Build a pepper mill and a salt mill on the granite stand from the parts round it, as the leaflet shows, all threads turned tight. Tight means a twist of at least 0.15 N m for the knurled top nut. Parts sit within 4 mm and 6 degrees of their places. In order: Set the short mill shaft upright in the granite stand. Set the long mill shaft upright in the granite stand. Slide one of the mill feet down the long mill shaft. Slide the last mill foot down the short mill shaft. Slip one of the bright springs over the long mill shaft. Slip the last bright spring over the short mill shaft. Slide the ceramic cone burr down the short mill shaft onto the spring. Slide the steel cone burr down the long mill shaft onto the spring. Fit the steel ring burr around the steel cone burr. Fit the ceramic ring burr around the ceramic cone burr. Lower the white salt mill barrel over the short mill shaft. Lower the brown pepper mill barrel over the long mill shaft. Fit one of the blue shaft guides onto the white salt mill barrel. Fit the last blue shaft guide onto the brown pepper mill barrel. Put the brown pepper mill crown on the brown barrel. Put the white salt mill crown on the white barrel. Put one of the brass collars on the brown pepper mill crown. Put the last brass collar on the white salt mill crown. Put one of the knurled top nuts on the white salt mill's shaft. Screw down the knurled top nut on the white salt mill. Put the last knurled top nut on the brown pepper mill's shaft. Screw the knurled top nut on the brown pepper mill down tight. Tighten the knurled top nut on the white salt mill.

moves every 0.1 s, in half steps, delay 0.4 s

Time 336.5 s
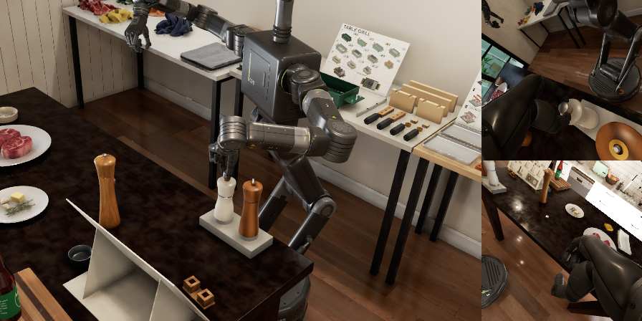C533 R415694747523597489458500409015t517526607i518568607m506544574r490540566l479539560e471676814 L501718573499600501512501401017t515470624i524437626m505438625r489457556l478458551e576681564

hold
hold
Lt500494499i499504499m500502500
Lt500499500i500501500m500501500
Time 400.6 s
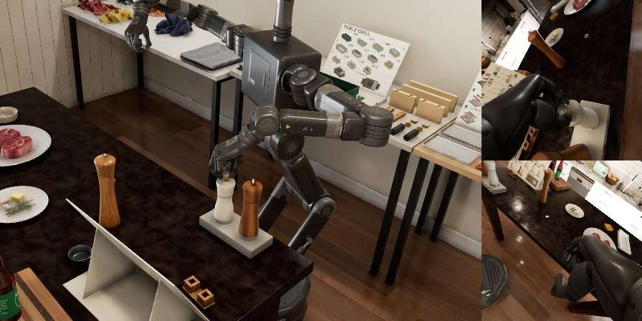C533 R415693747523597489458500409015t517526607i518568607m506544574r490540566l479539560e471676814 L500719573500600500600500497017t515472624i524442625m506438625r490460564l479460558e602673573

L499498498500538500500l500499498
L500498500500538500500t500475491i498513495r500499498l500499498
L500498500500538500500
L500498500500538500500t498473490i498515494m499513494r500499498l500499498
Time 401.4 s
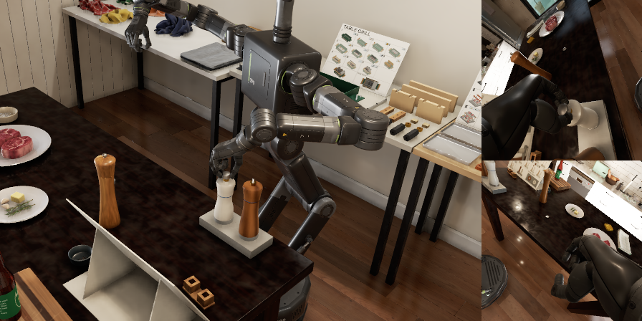C533 R415693747523597489458500409015t517526607i518568607m506544574r490540566l479539560e471676814 L501719573500600500592500461016t518471624i523441625m506440625r490459558l479460553e598675571

Lt497467486
L500498500
hold
Lt498471489i498515494m498514493
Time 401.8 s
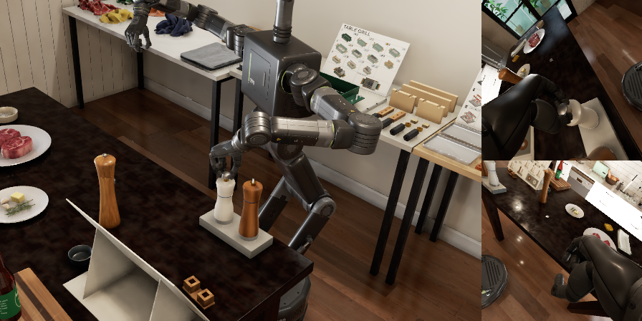C533 R415693747523597489458500409015t517526607i518568607m506544574r490540566l479539560e471676814 L501719573500600500578500437015t518470624i523442625m507440625r490458556l478458551e592677568

Lt498486496i500507498m499507497
Lt500501500i500499500m501500500
Lm500499500
Lt500501500i499498500m500498500
Lt499501500i500498500m500498500
Lt499503500i500496500m500496500
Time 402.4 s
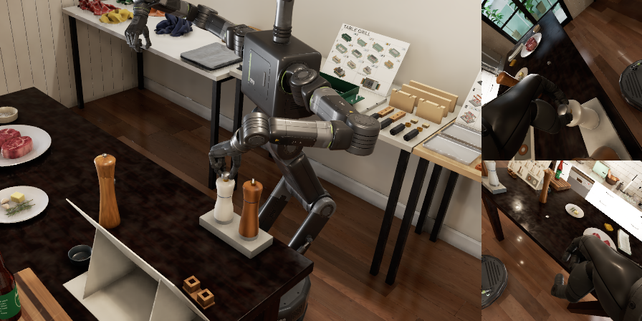C533 R415693747523597489458500409015t517526607i518568607m506544574r490540566l479539560e471676814 L500719573500600500577500436017t518472624i523441625m508439625r490457556l478458551e592677568

Lt498506500i500491500m500493500r500502504l500502503
Lt497504500i501492500m499494500r500501504l501503504
Lt498500500i501495500r500502507l500501504
Lt498498500m499499500l501500502
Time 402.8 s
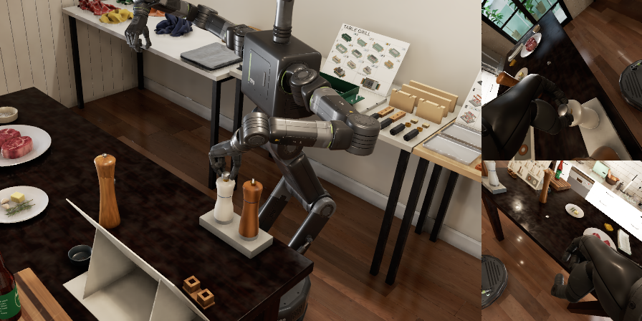C533 R415693747523597489458500409015t517526607i518568607m506544574r490540566l479539560e471676814 L500719573500600500577500436023t518474624i523438625m508436625r490457556l478458551e592677568

L502500499r500500504l500500502
Lt499498500i500501500m499501500r500500504l501501505
Lt500494500i500505500m500505500r500500503
Lm500505500
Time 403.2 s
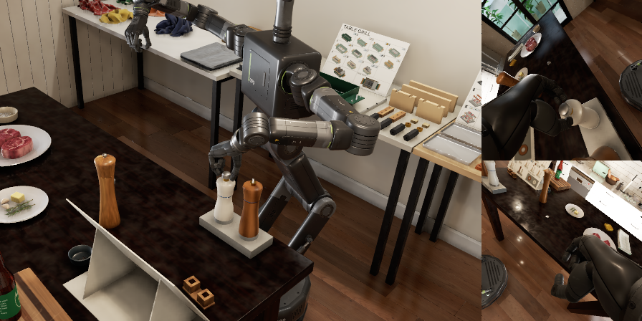C533 R415693747523597489458500409015t517526607i518568607m506544574r490540566l479539560e471676814 L500719573500600500577500436032t516477624i523430625m507430625r490460563l478460555e592677568

Lt500495500i500505500m500505500
Lt500500499i500505500m500505500
L500500500t500501500i500505500m500505500
Li500505500m500500499
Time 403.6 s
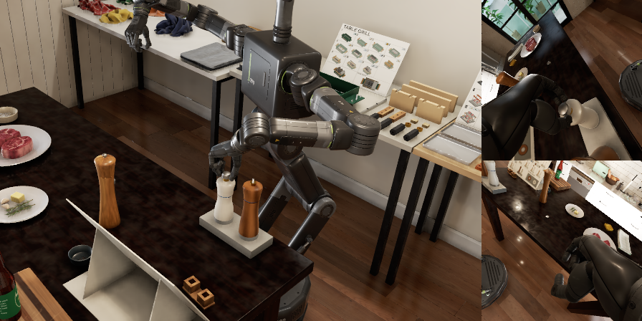C533 R415693747523597489458500409015t517526607i518568607m506544574r490540566l479539560e471676814 L501719573500600500577500436024t515473625i523434625m506434625r490460566l479461560e592677568

Lt500495499i500501499m500501499
Lt502480495i499506498m499507497r500500498l500500498
Lt503471490i498511496m499513495r500500497
Lt502475491i498512496r500500497l501500497
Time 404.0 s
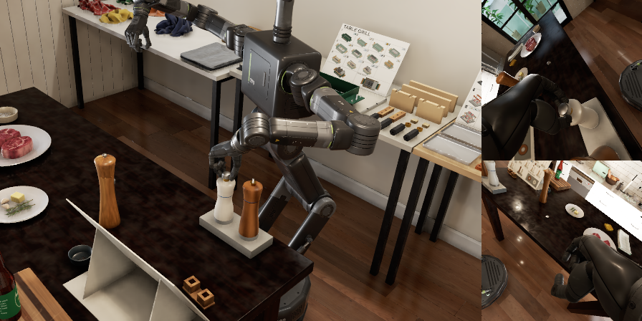C533 R415693747523597489458500409015t517526607i518568607m506544574r490540566l479539560e471676814 L501719573500600500577500436021t515474625i524439626m506438625r490460566l479461560e593677568

L499498498500510500500t502475491i498513495m500514494r500500497
L500498500500526500500r500500497l501499497
L498498501500536500500r500500497
L498498501500538500500t501472489i497514495m499514494r500500497l500500498
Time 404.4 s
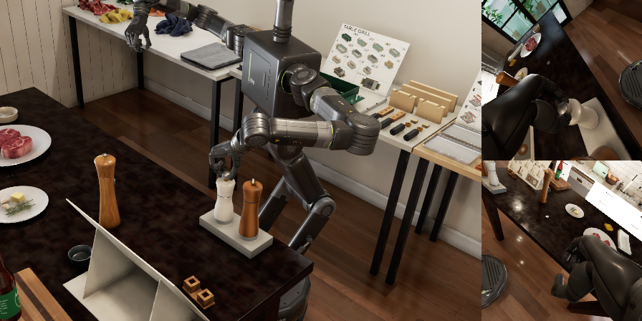C533 R415693747523597489458500409015t517526607i518568607m506544574r490540566l479539560e471676814 L501719573500600500577500436017t516470624i524439625m506438625r490460564l479461558e593677568

L499498498500538500500t500468487i497516494m499515493r500499497l500500498
L500498500500538500500t499465484i497518493m499516492l500500498
L500498500499538498500r500499497l500499498e463508490
L500498500499538498500l500499498
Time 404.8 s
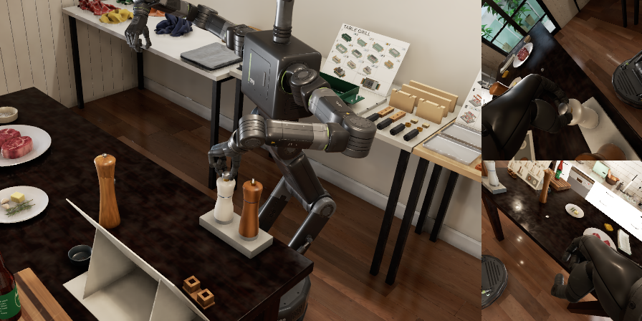C533 R415693747523597489458500409015t517526607i518568607m506544574r490540566l479539560e471676814 L501719573500600500562500422016t519471624i524439625m506440625r490460560l479460555e588679566

L500498500500538500500r500499498
L500498500500538500500
L500498500500528500500
Lt497466485r499499499l500499500
